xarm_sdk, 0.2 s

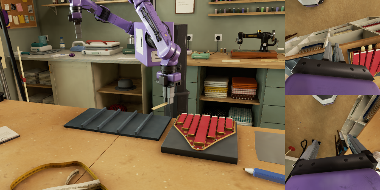R 487 41 314, 0 0 -100, 0 100 0, 94. L 134 565 62, 0 0 -100, -52 85 0, 11. Camera 455 1491 408, -21 -93 -31, -97 23 -3
right.set_servo_cartesian([487.2, 41.1, 314.0, 180.0, -0.1, 180.0])
right.set_gripper_position(850)
left.set_servo_cartesian([134.5, 564.9, 61.8, -180.0, 0.3, -148.5])
left.set_gripper_position(98)

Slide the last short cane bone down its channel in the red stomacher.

right.set_servo_cartesian([487.1, 41.0, 314.2, 180.0, -0.1, 180.0])
left.set_servo_cartesian([87.6, 562.2, 62.1, -180.0, 0.0, -136.4])
left.set_gripper_position(0)
